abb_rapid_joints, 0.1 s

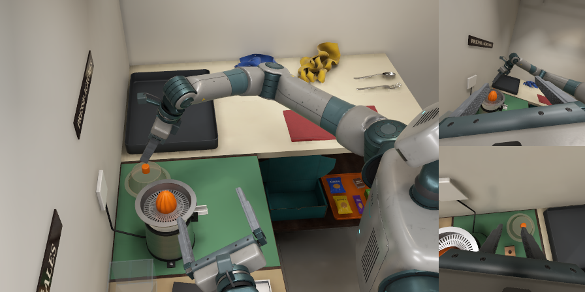R joints 79 50 -65 101 -114 90 48, 720 -332 995, 43 -1 -90, -4 -100 0, 52. L joints 42 11 -1 144 -105 87 31, 475 26 1200, 36 -93 -7, -85 -36 39, 128. Torso joints 664. Camera 386 616 1948, 9 -72 -69, -99 -12 0
T_ROB_R: MoveAbsJ [78.6,49.9,-65.1,100.7,-114.1,90.0,47.6], vmax, fine, tool0;
T_ROB_R: g_MoveTo 52.2;
T_ROB_L: MoveAbsJ [41.6,10.7,-1.2,143.8,-105.1,87.1,30.8], vmax, fine, tool0;
T_ROB_L: g_MoveTo 128.0;
Set_torso [664.0];

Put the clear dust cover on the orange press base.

T_ROB_R: MoveAbsJ [74.9,51.5,-66.6,95.6,-117.1,83.5,44.3], vmax, fine, tool0;
T_ROB_L: MoveAbsJ [41.8,10.7,-1.1,143.8,-105.1,87.1,30.8], vmax, fine, tool0;
Set_torso [663.2];
